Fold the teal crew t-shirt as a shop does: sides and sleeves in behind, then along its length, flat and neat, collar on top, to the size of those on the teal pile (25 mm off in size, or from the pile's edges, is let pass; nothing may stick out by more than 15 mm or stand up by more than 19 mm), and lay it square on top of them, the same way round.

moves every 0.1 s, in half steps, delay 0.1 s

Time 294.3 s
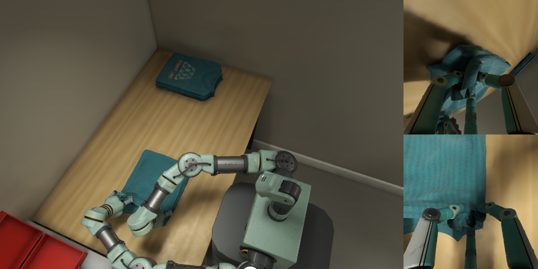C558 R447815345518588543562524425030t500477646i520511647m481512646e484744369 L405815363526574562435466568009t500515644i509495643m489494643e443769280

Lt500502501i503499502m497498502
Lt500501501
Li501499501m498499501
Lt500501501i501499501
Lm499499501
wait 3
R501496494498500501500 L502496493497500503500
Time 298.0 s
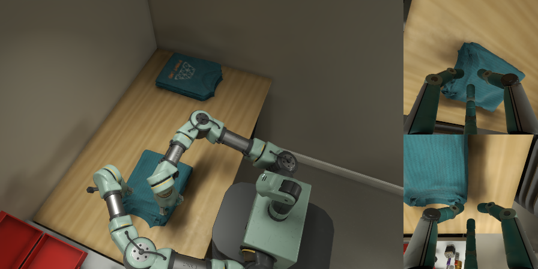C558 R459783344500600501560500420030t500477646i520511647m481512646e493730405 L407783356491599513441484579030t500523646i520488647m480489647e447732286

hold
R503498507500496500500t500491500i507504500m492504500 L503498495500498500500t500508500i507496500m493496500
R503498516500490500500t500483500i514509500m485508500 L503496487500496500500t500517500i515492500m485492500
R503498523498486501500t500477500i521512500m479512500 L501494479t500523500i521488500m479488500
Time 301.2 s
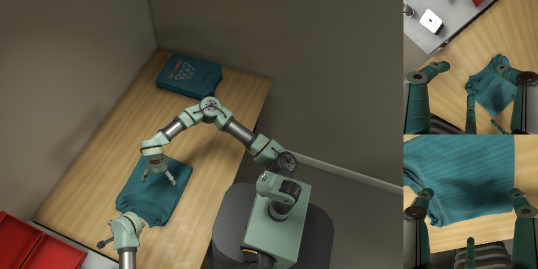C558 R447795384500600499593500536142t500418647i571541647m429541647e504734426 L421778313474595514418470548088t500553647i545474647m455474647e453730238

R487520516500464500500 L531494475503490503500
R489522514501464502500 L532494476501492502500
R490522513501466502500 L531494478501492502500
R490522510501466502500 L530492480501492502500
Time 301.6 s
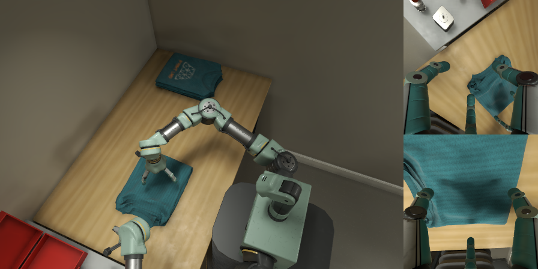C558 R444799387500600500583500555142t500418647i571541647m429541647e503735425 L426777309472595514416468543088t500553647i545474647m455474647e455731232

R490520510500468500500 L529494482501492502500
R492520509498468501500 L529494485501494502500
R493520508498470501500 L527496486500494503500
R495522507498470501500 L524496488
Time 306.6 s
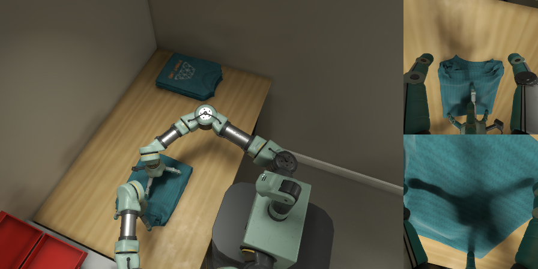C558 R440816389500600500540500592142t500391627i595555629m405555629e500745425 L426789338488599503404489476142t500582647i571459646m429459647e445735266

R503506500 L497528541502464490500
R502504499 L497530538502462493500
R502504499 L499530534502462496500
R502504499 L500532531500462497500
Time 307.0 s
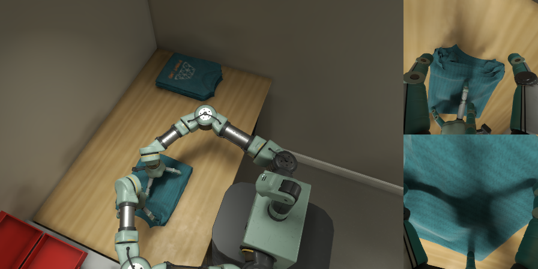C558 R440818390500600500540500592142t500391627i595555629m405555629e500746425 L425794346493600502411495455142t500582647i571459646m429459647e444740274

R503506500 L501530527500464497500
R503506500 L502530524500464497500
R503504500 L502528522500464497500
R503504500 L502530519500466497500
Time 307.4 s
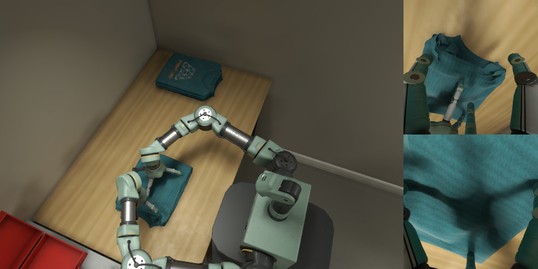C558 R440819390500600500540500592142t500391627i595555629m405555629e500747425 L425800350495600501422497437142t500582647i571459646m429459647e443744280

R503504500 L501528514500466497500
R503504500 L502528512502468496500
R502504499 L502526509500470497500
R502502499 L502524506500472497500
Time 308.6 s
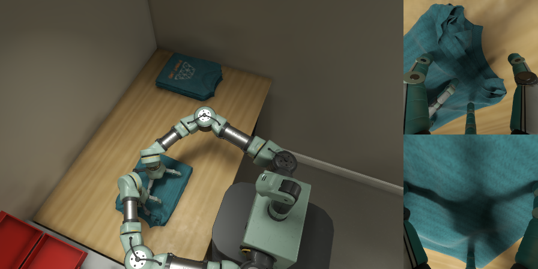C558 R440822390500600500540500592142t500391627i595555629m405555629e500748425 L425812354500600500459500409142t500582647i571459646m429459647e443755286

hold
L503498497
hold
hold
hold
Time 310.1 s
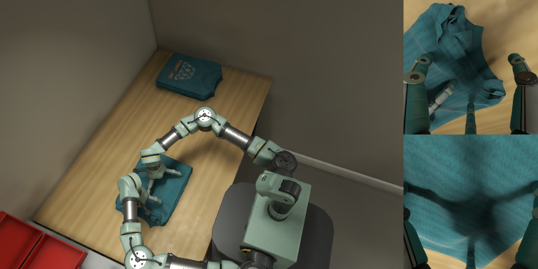C558 R440822390500600500540500592142t500391627i595555629m405555629e500748425 L424812354500600500461500408142t500582647i571459646m429459647e443755286

R502506499
R503506500
R503506500 L502498499
R503506500
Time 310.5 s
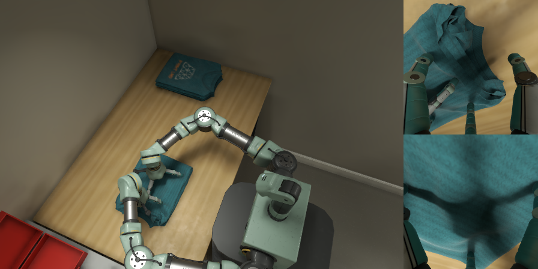C558 R440823390500600500540500592142t500391627i595555629m405555629e500749425 L425812354500600500460500408142t500582647i571459646m429459647e443755286

R502506499
R502506499
R502506499
hold
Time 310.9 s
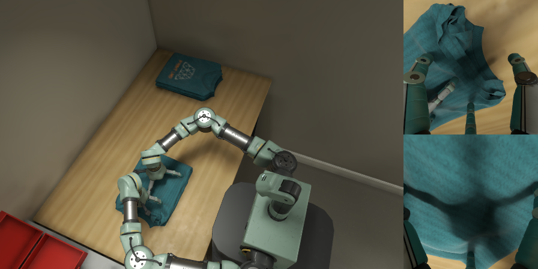C558 R440824390500600500540500592142t500391627i595555629m404555628e500750425 L425813354500600500460500408142t500582647i571459646m429459647e443755286

R503502500i501500499
R503502500
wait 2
Ri501501499
hold
Ri501501499
Rm501500501
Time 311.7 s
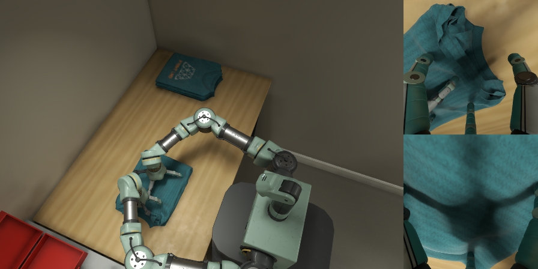C558 R440825390500600500540500592142t500391627i596556628m404555628e499750424 L425813354500600500460500408142t500582647i571459646m429459647e443755286

hold
R502502499
Ri500499500 L503500500
Ri500499501m502499501 L503508500
R503502500i500499501 L502514499
Ri499499501 L502520499
L502520499
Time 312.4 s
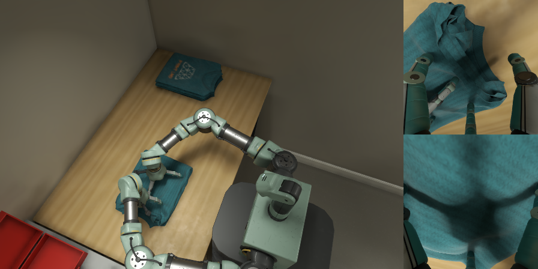C558 R440825390500600500540500592142t500391627i597556627m406555629e499750424 L425814354500600500460500408142t500582647i571459646m429459647e443756286

R503504500 L503522497
Ri498499502 L501520494
L497518487
R502502499t500501500i498499502m499501499 L492512481
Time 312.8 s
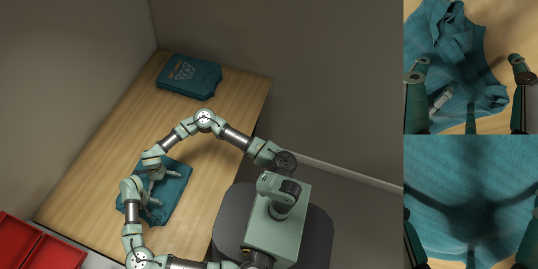C558 R440825390501600500540499592142t500391627i597556628m406554629e499750424 L425818354500600500460500408142t500582647i571459646m429459647e443759286

L490508475
Ri497498502 L489504470
R503502500 L488500466
Ri498498502 L488500466
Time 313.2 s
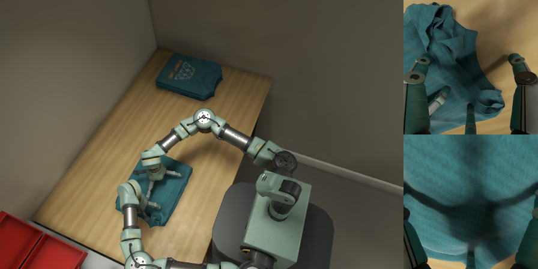C558 R440825390500600501540499592142t500392627i595555629m404555628e499750424 L423820350500600500460500408142t500582647i571459646m429458646e442760282

R504504499i499499501 L485498463
Rt500499500 L485498463
L486498460
L486498460
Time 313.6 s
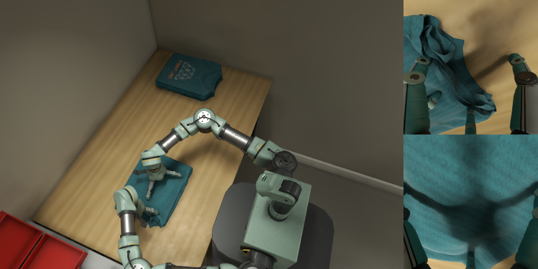C558 R440825390500600501540499592142t500391627i595555629m404555628e499750424 L420820343500600500461500408142t500582647i571458646m429458646e442760277

Ri499499501 L486498460
L486498460
L484500459
Ri499500500 L483500460
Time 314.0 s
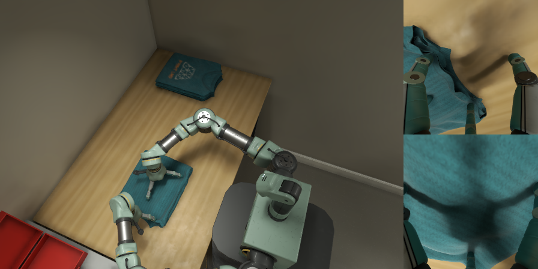C558 R440825390500600501540499592142t500390627i595555629m404555628e499750424 L417820337500600500461500408142t500582647i571458646m429458646e442760271

L483498460
L485496463
Rt500501500i501500500 L487490462
L488484466
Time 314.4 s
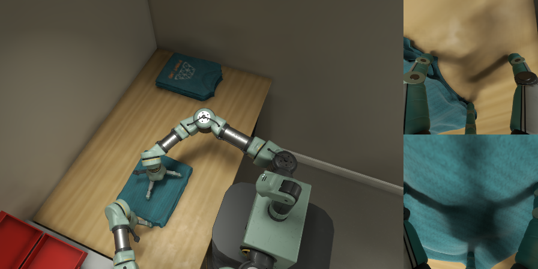C558 R440825390500600501540499592142t500391627i595555629m404555628e499750424 L414820330500600500460500408142t500582647i571459646m429459646e442760265

L489474468
Rm500499500 L491466476
Rm500499501 L496462485
Ri498498502 L499464493
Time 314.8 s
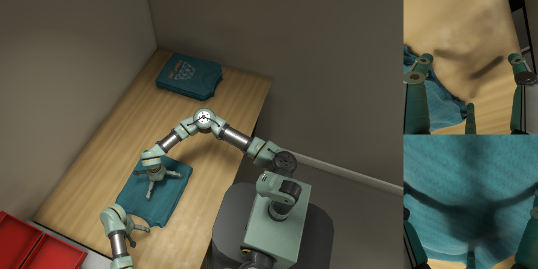C558 R440826389500600501540499592142t500392627i597556628m405556628e499751424 L412816325500600500460500408142t500582647i571459646m429459646e442757261

R504504502 L503464497
Rt500499499i497498502 L504464499
R504504502m502498501 L504464499
L504464499
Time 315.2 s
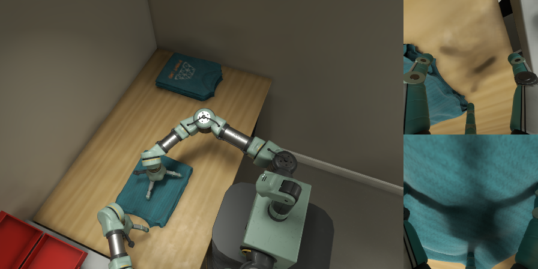C558 R440826390500600501540499592142t500392627i596555628m403556628e499751424 L412810324500600500460500408142t500582647i571459646m429459646e442754260

Rm502498502 L507466499
L506466501
Rm501500500 L506468501
Rt500498499 L504470499
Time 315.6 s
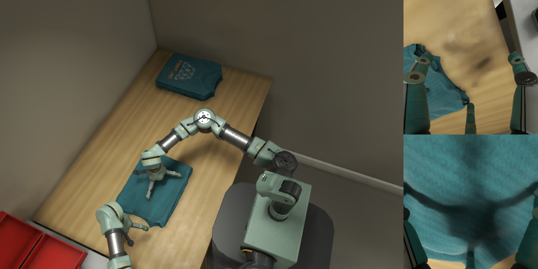C558 R440825390500600501540499592142t500392627i595555629m404554629e499750424 L413805324500600500460500408142t500582647i571459646m429459646e443750260

R504504499t500498498 L506470498
Rm501501500 L506472498
Ri499500500 L506476498
Ri499500500m500501499 L504482499
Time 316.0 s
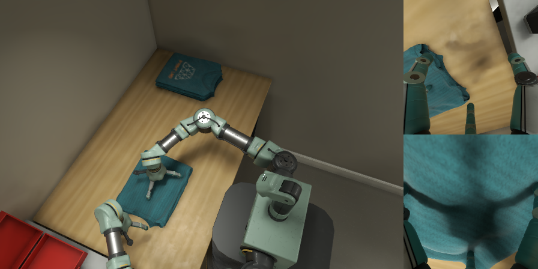C558 R440825390500600501540499592142t500392628i595554629m405554629e499750424 L413800323500600500460500408142t500582647i571459646m429459646e443747260

Rt500497498i500500499 L503488500
hold
Ri501500499m499501499
R503504500t500498498
Rm499501499
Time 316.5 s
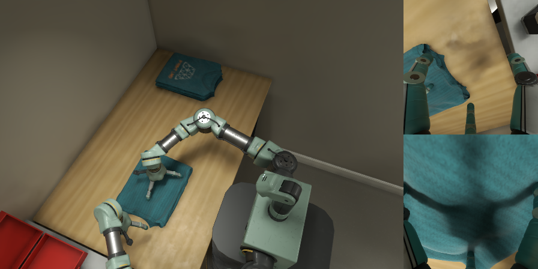C558 R440825390500600501540499592142t500391627i595555629m404555628e499750424 L413799323500600500461500408142t500582647i571459646m429459646e443746260

Ri501501499
hold
Rt500498497i502501498 L503496503
Ri501500499
Rt500497497
hold
Rt500496496
Rt500496496
hold
R508504501497502500500t500495495m501499501
R513504500496506501500
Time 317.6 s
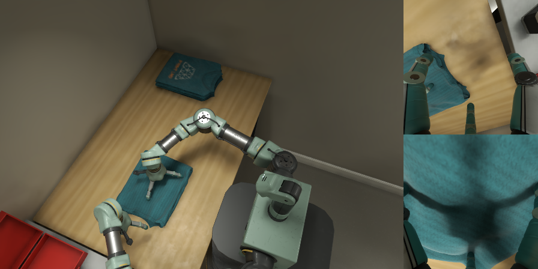C558 R440825389500600501540499592142t500392628i595555628m404556628e499751424 L413799323500600500460500408142t500582647i571459646m429459646e443746260

R517502499496510501500
R519504498497512500500t500494494
R522504498497514500500
R523504497497516500500
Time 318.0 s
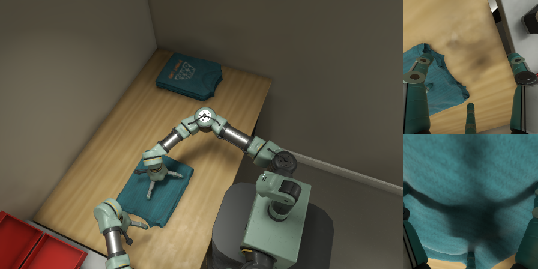C558 R441825389500600500544500590142t500392628i597554628m405556628e500751426 L413799323500600500460500408142t500582647i571459646m429459646e443746260

R526502497497518500500 L503498500
R527504496497518500500t500497497i499501500
R527504496498520501500t500498498
R529504494498520501500t500499499i499502500
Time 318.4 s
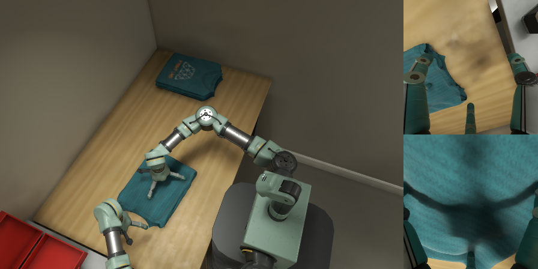C558 R445825389500600500551500586142t500392628i597554628m405556629e502751428 L413799323500600500460500408142t500582647i571459646m429459646e443746260

R529502494497522500500
R530502496497524500500i498502500m500498500
R532504495497524500500
R533504494498524501500i498500501m499499500
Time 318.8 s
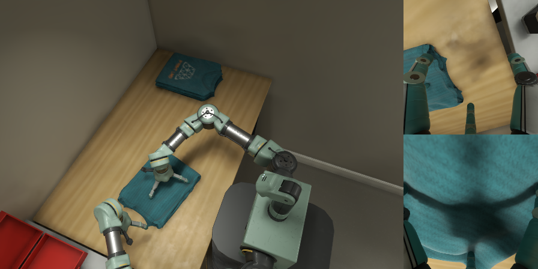C558 R449825388500600500561500579142t500391627i597556628m405555629e504751430 L413799323500600500460500408142t500582647i571459646m429459646e443746260

R533504494498526501500
R536504494498526501500i499501500m497500498
R536502494497528500500
R536502494497528500500
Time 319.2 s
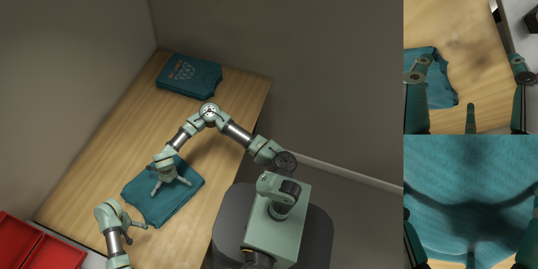C558 R453825387500600500571500570142t500391627i595555629m404555628e506751432 L413799323500600500460500408142t500582647i571459646m429459646e443746260

R536504494497528500500m500499500
R538504493497528500500
R538504493497528500500
R539504494497530500500
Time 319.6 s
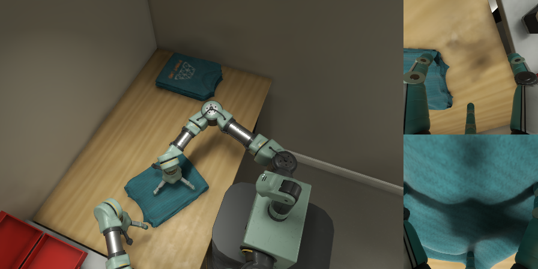C558 R459825386500600500581500559142t500391627i595555629m405554629e508752435 L413799323500600500460500408142t500582647i571459646m429459646e443746260

R539504494500530500500m499501499
R541504493500530500500
R541504493498530501500
R541502493497530500500
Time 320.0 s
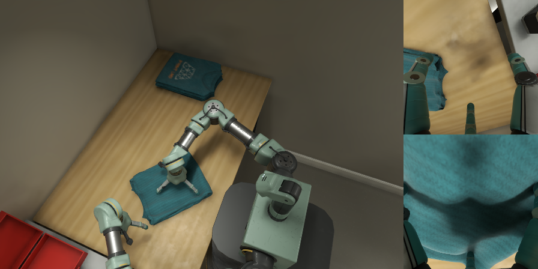C558 R465825385500600500589500545142t500391627i595555629m404555628e510752437 L413799324500600500460500408142t500582647i571459646m429459646e443746260

R541502493497532500500
R539504491497532500500i500502499
R539504491498532501500
R541502493498530501500
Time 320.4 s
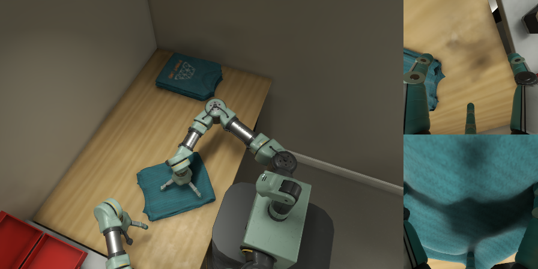C558 R471825383500600500596500529142t500391627i595555629m404555628e512754439 L413799324500600500460500408142t500582647i571459646m429459646e443746260

R541502493498530501500
R541502493497530500500
R539504494498530501500m501500501
R539502494498530501500
